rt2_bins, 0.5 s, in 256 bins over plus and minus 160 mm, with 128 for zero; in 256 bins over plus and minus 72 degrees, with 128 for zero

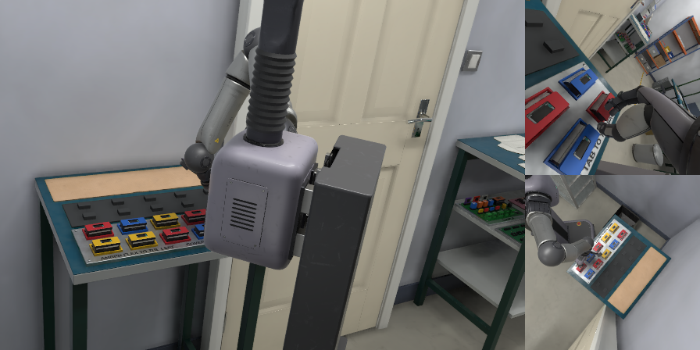R 207 -365 906, 0 1 -100, -71 -71 -1, 22, tips 13 22 104, 20 57 105, 5 57 105, -9 34 54. Base. Camera -163 882 1626, 21 -89 -41, -95 -28 13

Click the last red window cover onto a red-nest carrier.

0 118 118 116 128 128 128 184 128 128 128 128 128 128 128 128 128 128 128 128 128 128 128
